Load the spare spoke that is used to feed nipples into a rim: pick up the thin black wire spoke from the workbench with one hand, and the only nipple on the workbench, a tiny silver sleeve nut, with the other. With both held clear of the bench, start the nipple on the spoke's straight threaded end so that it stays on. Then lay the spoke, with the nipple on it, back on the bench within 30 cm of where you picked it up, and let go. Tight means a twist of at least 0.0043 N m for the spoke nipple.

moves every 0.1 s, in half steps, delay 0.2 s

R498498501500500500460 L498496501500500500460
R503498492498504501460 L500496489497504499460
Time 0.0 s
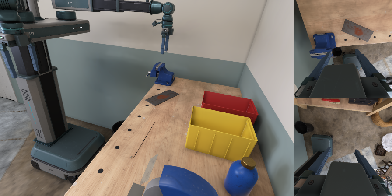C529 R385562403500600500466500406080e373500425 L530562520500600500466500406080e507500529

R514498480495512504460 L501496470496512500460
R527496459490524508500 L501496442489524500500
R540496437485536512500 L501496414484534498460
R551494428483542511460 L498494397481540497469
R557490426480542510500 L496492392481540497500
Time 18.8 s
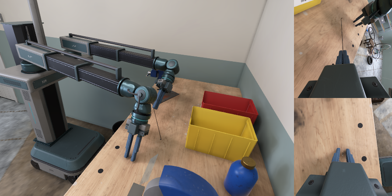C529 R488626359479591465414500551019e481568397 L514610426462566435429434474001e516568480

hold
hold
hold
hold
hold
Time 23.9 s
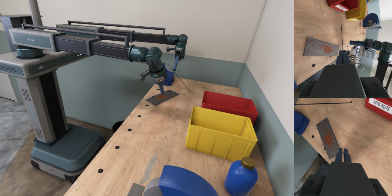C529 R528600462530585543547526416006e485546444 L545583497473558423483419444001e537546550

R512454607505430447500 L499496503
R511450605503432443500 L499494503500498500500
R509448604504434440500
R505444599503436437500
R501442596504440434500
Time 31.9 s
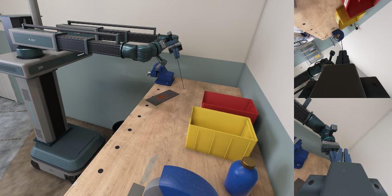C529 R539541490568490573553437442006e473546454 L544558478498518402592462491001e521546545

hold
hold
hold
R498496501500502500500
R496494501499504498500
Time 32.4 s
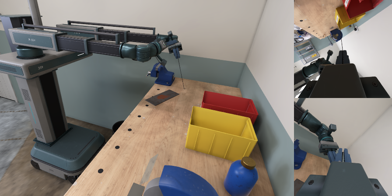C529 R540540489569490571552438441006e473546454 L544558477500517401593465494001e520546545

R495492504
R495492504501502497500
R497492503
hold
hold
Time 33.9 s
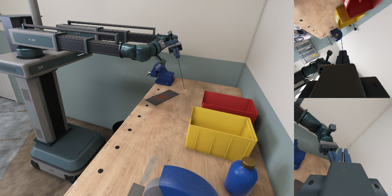C529 R540540489570489570550438440012e472546455 L544557477500517401593465494001e520546545

hold
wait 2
L496498501502500499500
R495504498500500504500 L498506501505498496500
R493518492495502510500 L497518499512496491500
R486534486492506518500 L493536498519496484500
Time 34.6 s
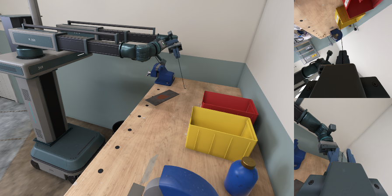C529 R540540489571490570550438440024e472546454 L544558477500518402593464493001e519546545

R481548484490508523500 L491550499526496479500
R478554483485508523500 L490554502530496478500
R480554482485510521500 L492552501530494478500
R483550483483510517500 L496546501529494476500
R487546484480510514500 L503540501528494474500
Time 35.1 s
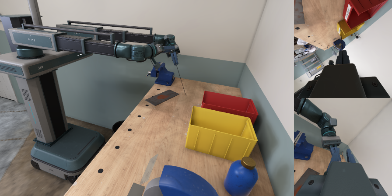C529 R535554484575512565558443442024e465546454 L543572477510540409585449487001e512546541

R495542481478510509500 L510532498526494473500
R500538478476512505500 L515524494523494472500
R503536475474512504500 L517520489525496471500
R502534473471512503500 L516520485525498471500
R500534468468510502500 L512520482526498473500
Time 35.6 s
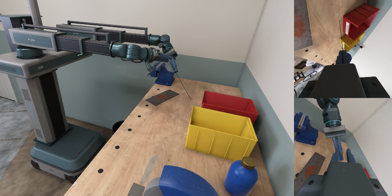C529 R534565479579529553558438448024e461546456 L546581476526554420571433478001e505546533

R498536467465510503500 L507520480527500476500
R498534467464510501500 L505518481524500480500
R499528470463510499500 L503514481521500483500
R500522472461508500500 L504510483519498488500
R501516474463506499500 L502506484516494492500
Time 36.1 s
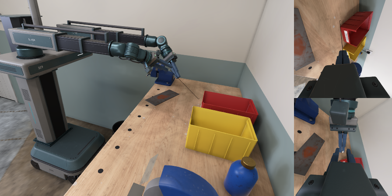C529 R534576469583546531555423467024e459546459 L549587471541565436553426460001e500546521

R500508478465506499500 L502502488512492493500
R500504483471504496500 L501498491509494494500
R500500489480502497500 L500498496505496496500
R500498496488500498500 L501498497502496499500
R499496498496500500500
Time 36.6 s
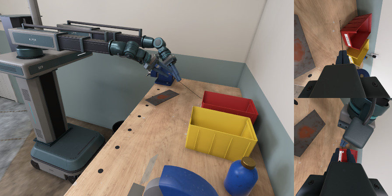C529 R535579464584552514553416487024e458546464 L550589467548568444551427455001e497546513

L497494499
hold
hold
hold
hold
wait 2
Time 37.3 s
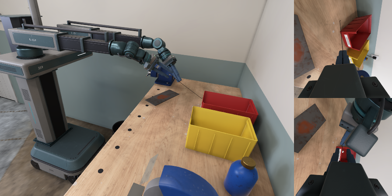C529 R535579464585552512553416490024e458546464 L550589467549568445551427455001e497546513

hold
R499496503
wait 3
R498496501480488497494
R498496501457474493500
R499496503434460490500
R498494501419452486500
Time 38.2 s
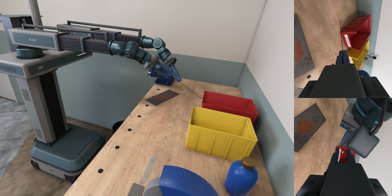C529 R535579464585552512552415503024e458546465 L550589467549568445551427455001e497546513

R498494501431456488500
R498496501450468492500
R498496501473484496500
R496494501490494497500
hold
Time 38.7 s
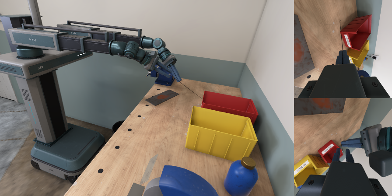C529 R535579464585552512533432566018e458546465 L550589467549568445551427455001e497546513

R498496501
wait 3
R497496499500500500496
R495496498
R495494498502502499500
R495494498
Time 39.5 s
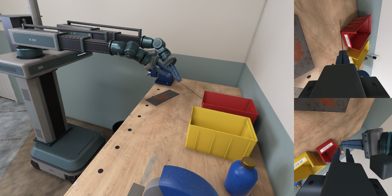C529 R535579464585552512532433567018e458546464 L550589467549568445551427455001e497546513

hold
R498496501500500500496
hold
R498496501500500500497
hold
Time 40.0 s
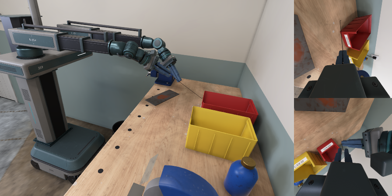C529 R534579463585551512532432566009e457546464 L550589467549568445551427455001e497546513

hold
hold
R496496501500500500497
R496496501507504502500
R498496501520512503500
R498496501550530508505
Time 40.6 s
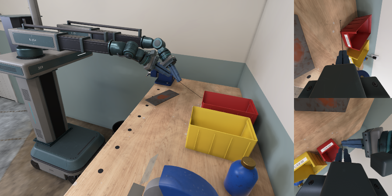C529 R534579463585552512533431565005e457546464 L550589467549568445551427455001e497546513

R498496501578548512500
R498496501589554514500
R496496501592556515500
R498496501592556515500
R498496501592556515500
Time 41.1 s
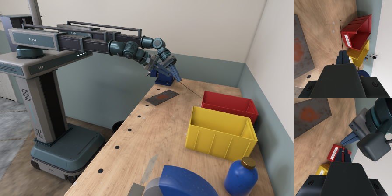C529 R534579463585552512553416488006e457546464 L550589467549568445551427455001e497546513

R498496501592556515500
R498496501592556515500
R496496501592556515500
R496496501592556515500
R498496501592556515500
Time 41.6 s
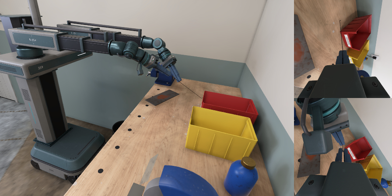C529 R534579463585552512530471409005e457546464 L550589467549568445551427455001e497546513

R498496501592556515500
R498496501594556515500
R498496501592556515500
R498496501592556515500
R498494501594556515500
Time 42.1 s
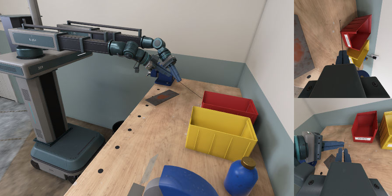C529 R534579463585552512483548414005e457546464 L550589467549568445551427455001e497546513

R498494501592556515500
R496496501592556515500
R496496501592556515500
R498496501592556515500
R498494501592556515500
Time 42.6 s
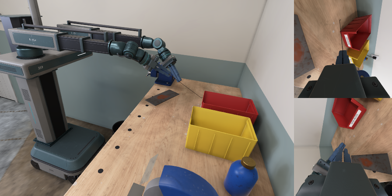C529 R534579463585552512447584510005e457546464 L550589467549568445551427455001e497546513

R498494501592556515500
R498494501594558515500
R498496501592556515500
R496496501592556515500
R498496501592556515500
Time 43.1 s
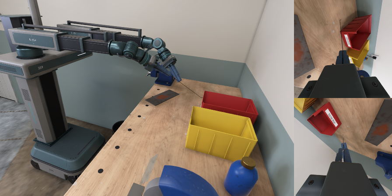C529 R534579463585552512469530590005e458546464 L550589467549568445551427455001e497546513

R498496501592556515500
R498496501585552514510
R496496501553532509507
R496496501519512503500
hold
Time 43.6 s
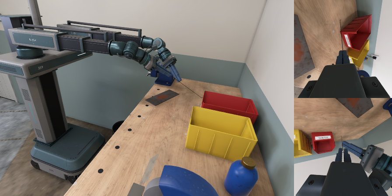C529 R534579463585552512513458590005e457546464 L550589467549568445551427455001e497546513

R498494501500500500500
hold
hold
R498496501491496499500
R498496501480488497500
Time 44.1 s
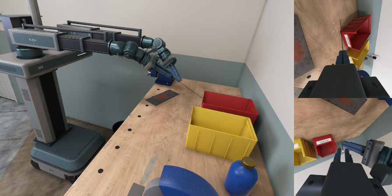C529 R534579463585551512515455588012e457546464 L550589467549568445551427455001e497546513

R499496503450470492500
R498496501422452488500
R498496501411444486500
R498496501408444485500
R498494501408444485500
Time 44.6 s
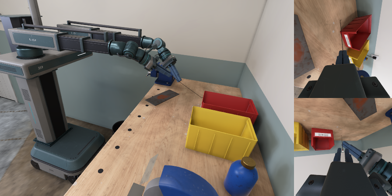C529 R534579463585552512482507598012e457546464 L550589467549568445551427455001e497546513

R498494501408444485500
R498496501408444485500
R498496501406444485500
R498496501406444485500
R498496501408444485500
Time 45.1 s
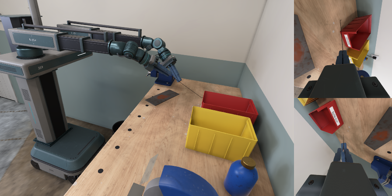C529 R534579463585551512448577537012e457546464 L550589467549568445551427455001e497546513

R498496501408444485500
R498496501406444485500
R498496501408444485500
R496496501409444486500
R498496501408444485500
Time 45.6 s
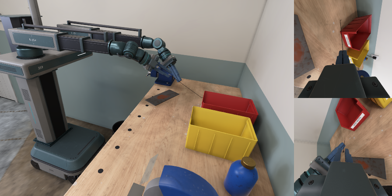C529 R534579463585551512466571439012e457546464 L550589467549568445551427455001e497546513

R498496501406444485500
R498496501406444485500
R498496501406444485500
R498496501408444485500
R498496501408444485500
